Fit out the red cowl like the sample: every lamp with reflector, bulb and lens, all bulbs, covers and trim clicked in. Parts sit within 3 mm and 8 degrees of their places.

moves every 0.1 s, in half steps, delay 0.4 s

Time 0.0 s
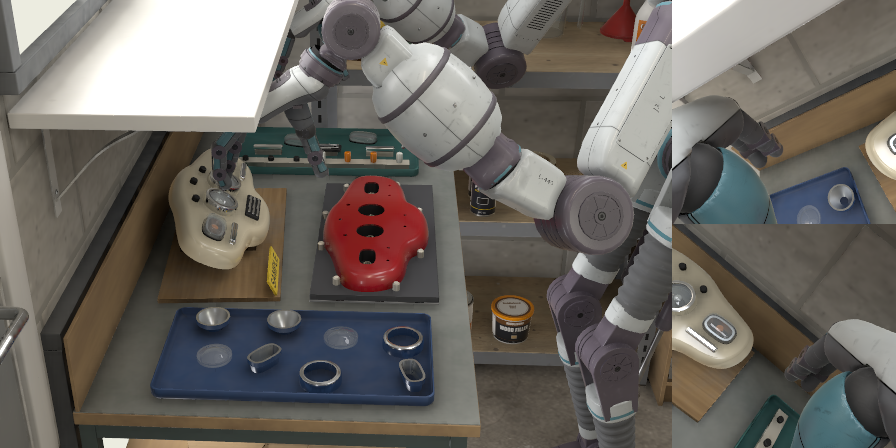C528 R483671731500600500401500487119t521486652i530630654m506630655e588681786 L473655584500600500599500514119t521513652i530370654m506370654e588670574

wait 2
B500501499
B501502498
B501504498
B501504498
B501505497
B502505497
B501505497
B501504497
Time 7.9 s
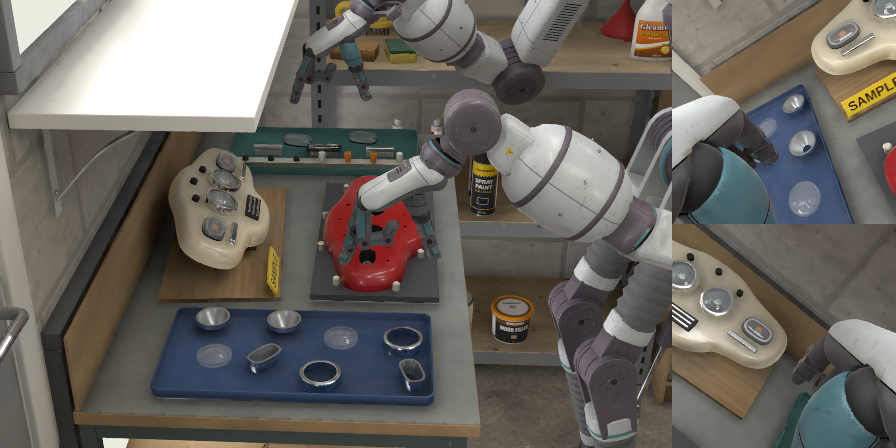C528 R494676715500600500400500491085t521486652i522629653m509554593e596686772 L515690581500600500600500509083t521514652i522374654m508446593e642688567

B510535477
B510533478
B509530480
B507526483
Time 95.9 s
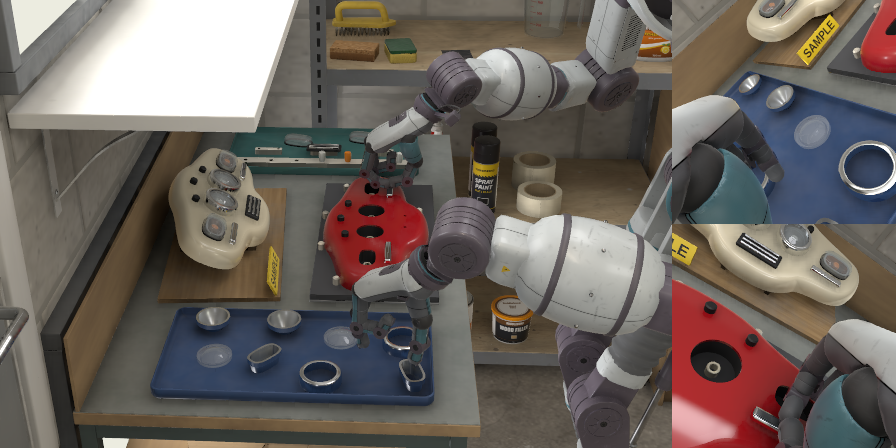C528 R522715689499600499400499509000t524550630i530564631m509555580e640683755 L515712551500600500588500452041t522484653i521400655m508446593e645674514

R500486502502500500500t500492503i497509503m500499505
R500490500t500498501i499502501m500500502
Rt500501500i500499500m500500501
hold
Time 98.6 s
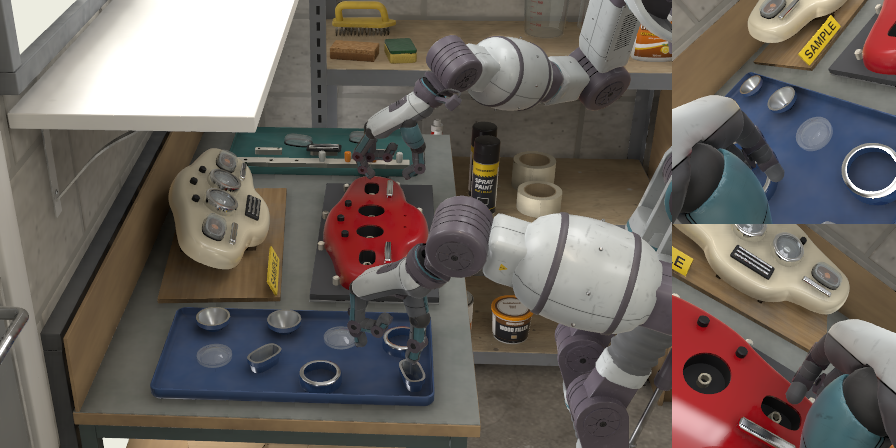C528 R523708689500600501400500509048t525513649i522609652m509555593e637683756 L514711551500600500588500452041t522484653i521400655m508446593e645674514

Ri500501500
hold
R498498506500504500500t500509501i500489502
R493496518500510500500t500513502i500488502
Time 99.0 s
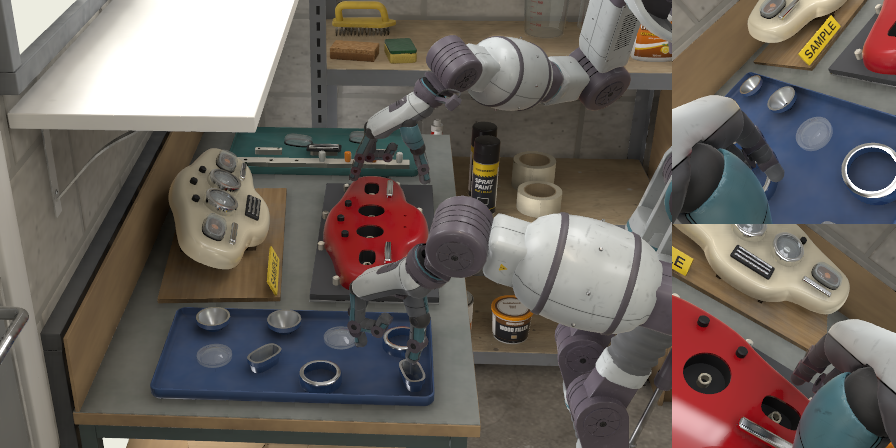C528 R523708689500600501400500509083t522489652i521629653m509555593e637683756 L514711551500600500588500452041t522484653i521400655m508446593e645674514

R484492533500520500500t500515501i500490501
R475488550500530500500t500512500i500493500
R468486564500536500500t500511500i500492500
R465488570502538500500t500511500i500491500
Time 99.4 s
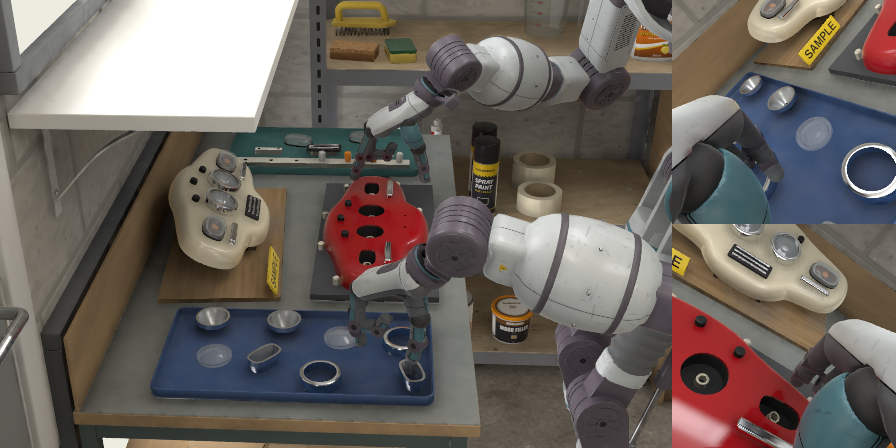C528 R522708690500600500401500511076t522492653i521622654m509555593e637683756 L514711551500600500588500452041t522484653i521400655m508446593e645674514

R467492568502540500500t500511500i500490500
R472494556502540500500t500511500i500490500
R477498549502540500500t500510500i500489500e476516472
R474500552502540500500t500509500i500489500
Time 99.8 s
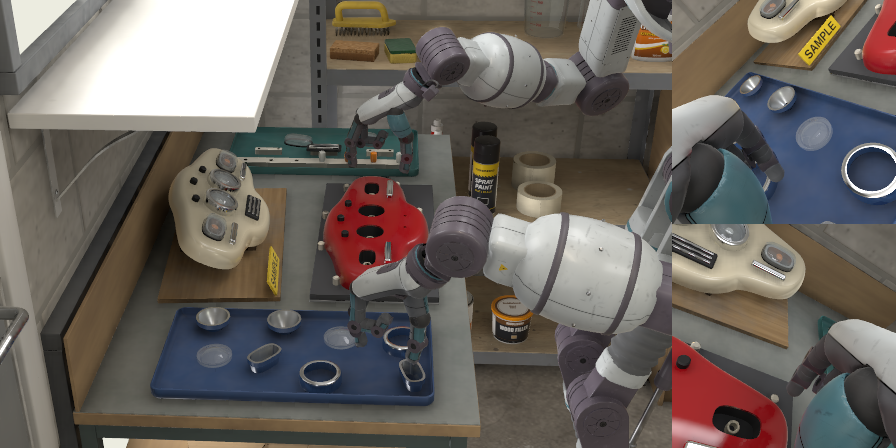C528 R517705701500600500405500532055t522508653i522611655m509555593e636685753 L514711551500600500588500452041t522484653i521400655m508446593e645674514

R470500558502540500500t500508500i501489500
R470500562502538500500t500499500i500498500
R470500562502538500500t500506499i501492499m500500498
R470500562502540500500t499500500i500497500m500499500
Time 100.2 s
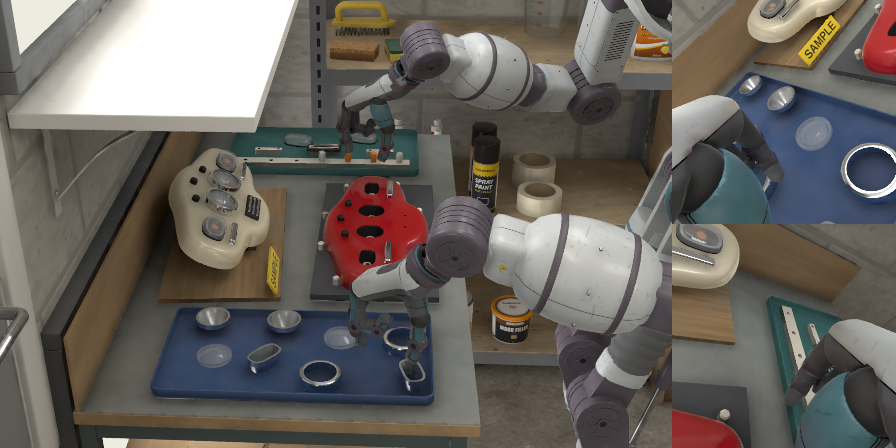C528 R511704715500600500421500561032t522523653i522596655m509555593e630689746 L514711551500600500588500452041t522484653i521400655m508446593e645674514

R468500560502540500500t500499500i500499500e453504479
R468500560502540500500t500506499i500494499m500500499e451502483
R472502556502540500500t500501500i500499500m500501500e451502481
R477506551502540500500t500503500i500497500
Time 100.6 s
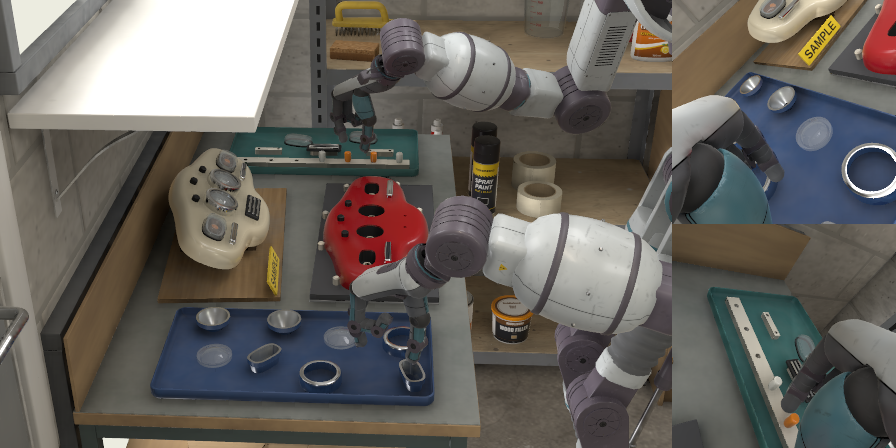C528 R505704726500600500438500578024t522527653i522589654m509555592e625691742 L514711551500600500588500452041t522484653i521400655m508446593e645674514

R475510548502538500500t500499501i500503501m500500501
R472518556502538500500
R470526560502540498500t500499500
R470534558502538500500
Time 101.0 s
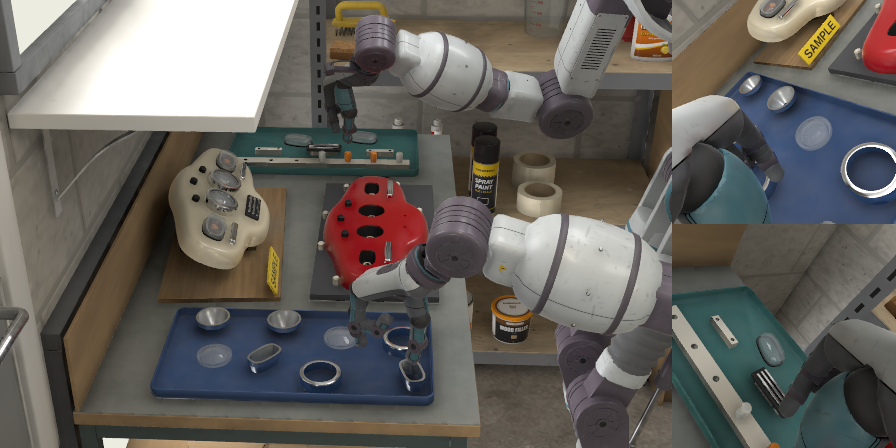C528 R499704738500600500463500593021t521529653i522586654m509554592e616692737 L514711551500600500588500452041t522484653i521400655m508446593e645674514

R477534547502532500500
R486528531502524500500e474496492
R491514517502514500500
hold
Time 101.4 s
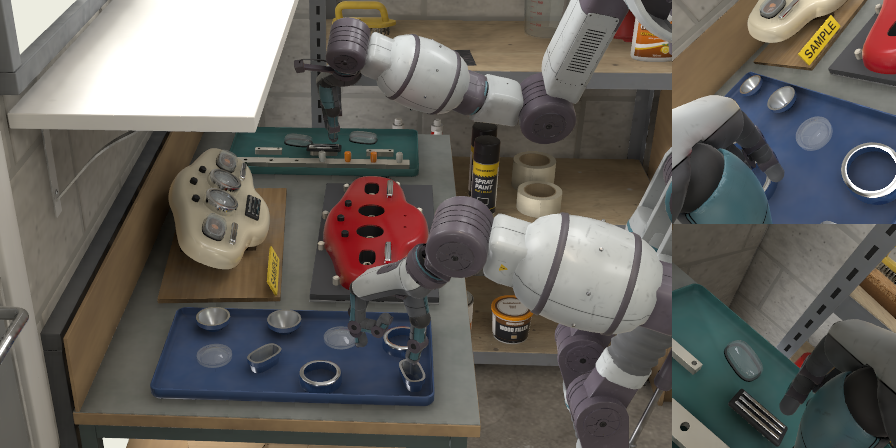C528 R493708750500600500491500600022t521528653i523588655m509554593e606692732 L514711551500600500588500452041t522484653i521400655m508446593e645674514

R500502500
R500500500500500500500
hold
R500508500
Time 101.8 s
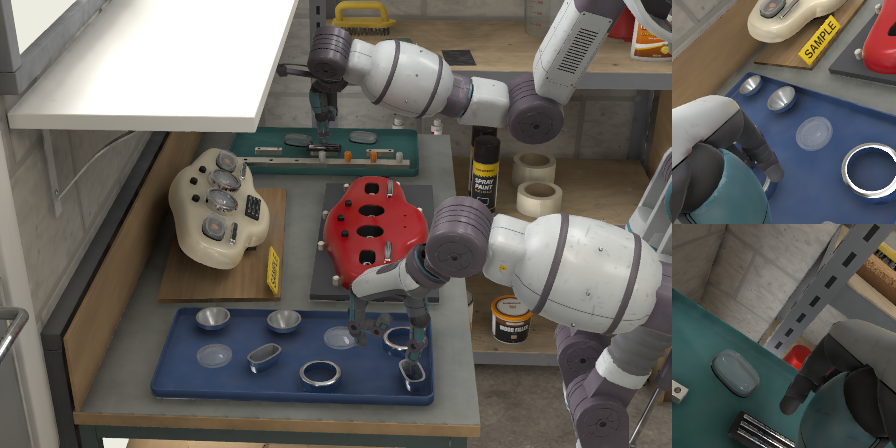C528 R490713756500600500506500600023t521528653i523588655m509554593e600691730 L514711551500600500588500452041t522484653i521400655m508446593e645674514

R498520500500502500500
R498528500
R498528500
R500524500500500502500
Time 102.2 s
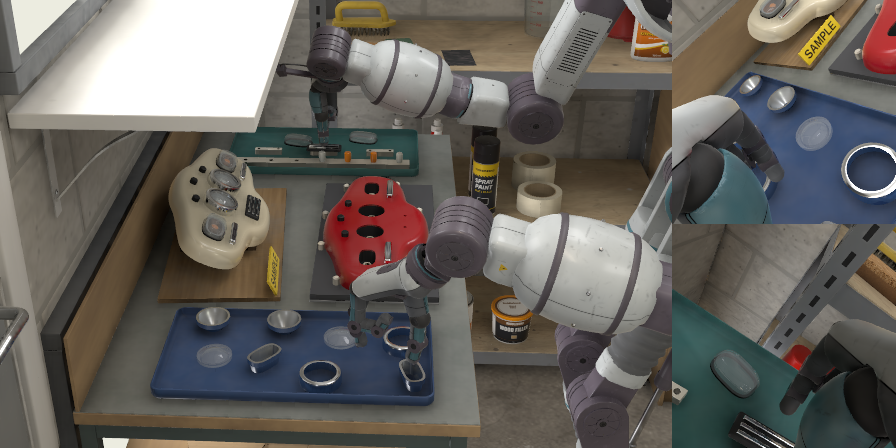C528 R490713756500600500506500600023t521528653i523588655m509554593e600691730 L514711551500600500588500452041t522484653i521400655m508446593e645674514

hold
hold
hold
hold
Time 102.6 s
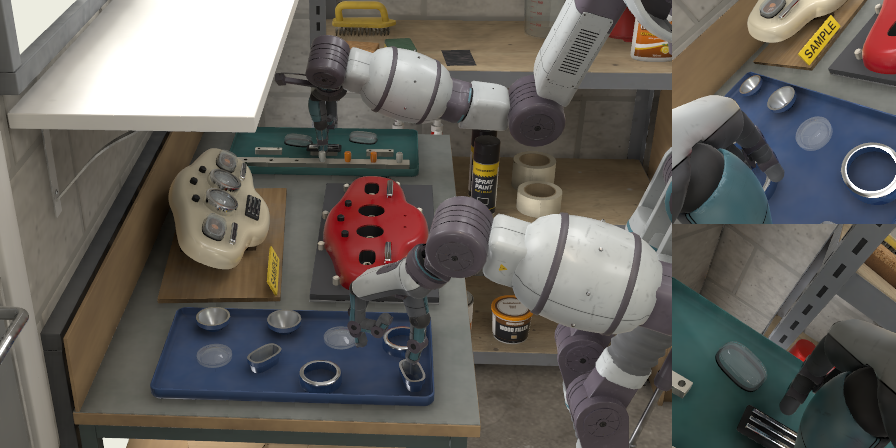C528 R490719756500600500507500600023t521528653i523588655m509554593e600692728 L514711551500600500588500452041t522484653i521400655m508446593e645674514

hold
R500498500
hold
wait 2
R500502500t500502500i500497500
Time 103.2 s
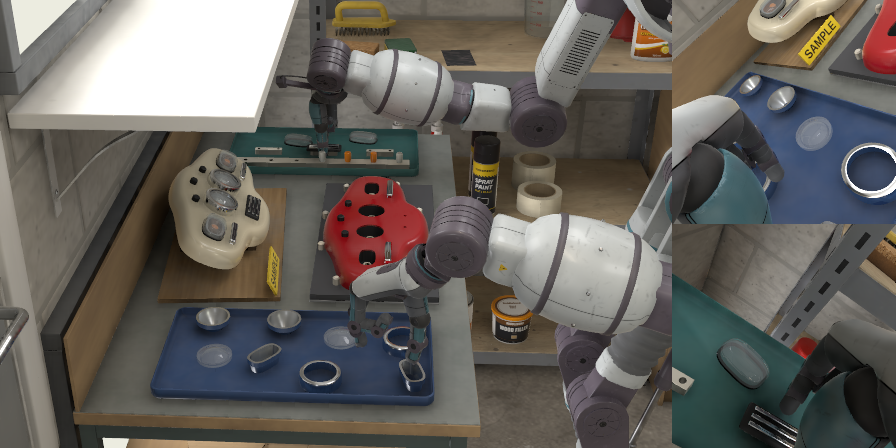C528 R490720756500600500507500600023t521528653i523588655m509554593e601692728 L514711551500600500588500452041t522484653i521400655m508446593e645674514

Rt500505500i500494500
R500502500i500494500
Rt500504500i501494500
Rt500504500i501494500
Rt500504500i501494500
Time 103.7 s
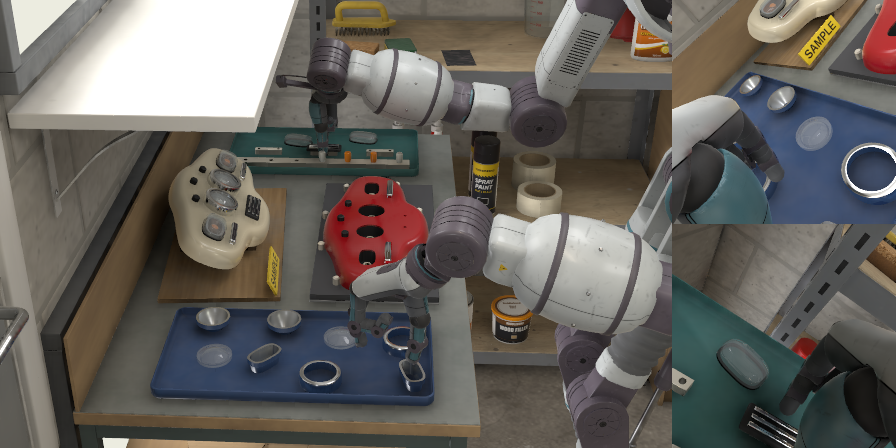C528 R490720756500600500507500600021t521529653i523586655m509554593e601692728 L514711551500600500588500452041t522484653i521400655m508446593e645674514

Rt500501500i500499499
Rt500502499i500495498
Rt500506499i501492498m500500497
Rt501509498i502490498m500499496
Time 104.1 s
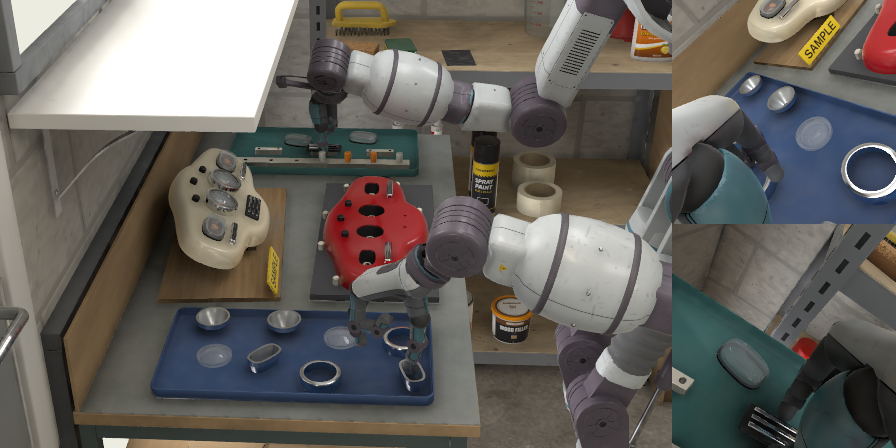C528 R490720756500600500507500600013t522534653i523580655m509554593e601692728 L514711551500600500588500452041t522484653i521400655m508446593e645674514

Rm500500496
Rt500509498i501490498m500500496
R498498500m500500496
R498492500m500500496
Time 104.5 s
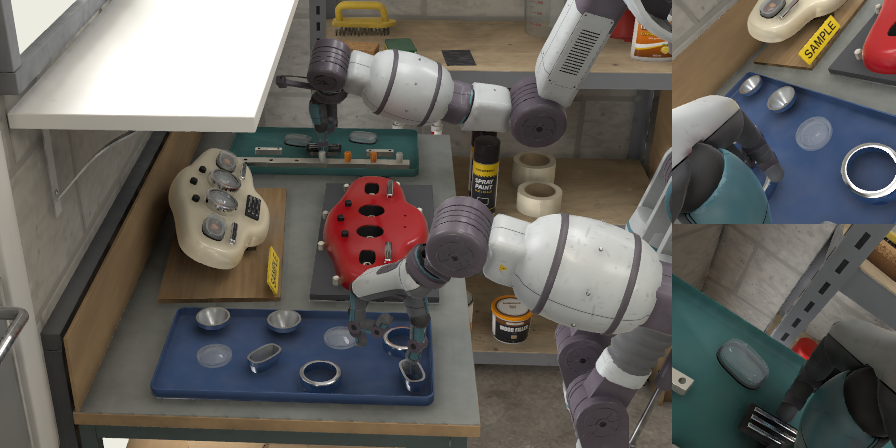C528 R490720756500600500507500600011t521535653i523578655m509554591e601692728 L514711551500600500588500452041t522484653i521400655m508446593e645674514

R500486498t501509498m500500496
R500482498t501508498i501490497m500500496
R500480498t500503500i501494499m500500496
R500478500t500499501i500499500m500501498
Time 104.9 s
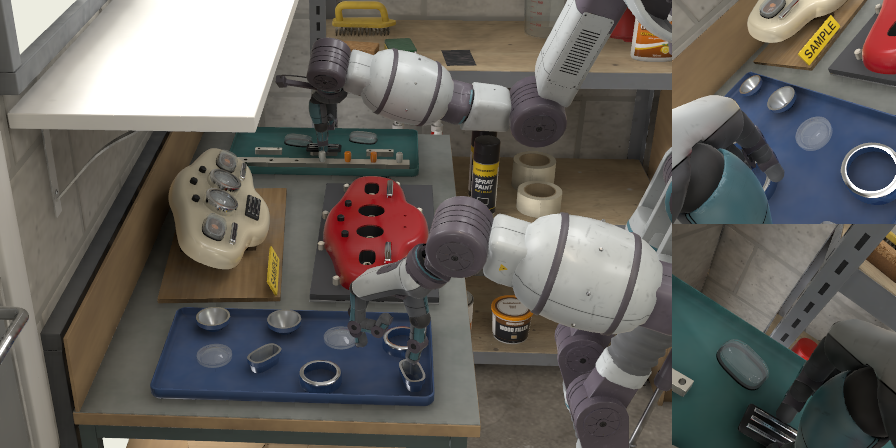C528 R490719756500600500507500600010t521536653i523577655m509554586e601692728 L514711551500600500588500452041t522484653i521400655m508446593e645674514

R500480500t500500501i500500501m500501500
R500486502t499496502i499505502m500500513
R500492502t500500501i500501501
Rt500504501i500498501
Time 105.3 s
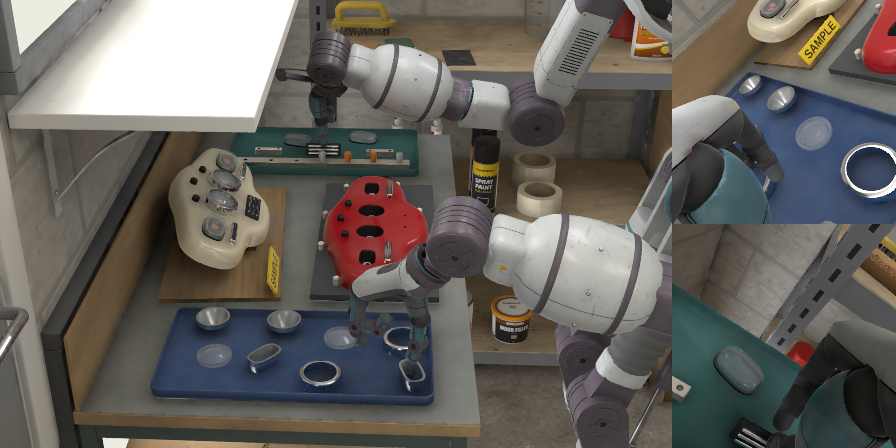C528 R490715756500600500507500600000t522544651i525567653m509554581e600692728 L514711551500600500588500452041t522484653i521400655m508446593e645674514

Rt500506500
Rt500506500i501495500
R500502500t499496500i499506500
R500504498t500491500i499511500
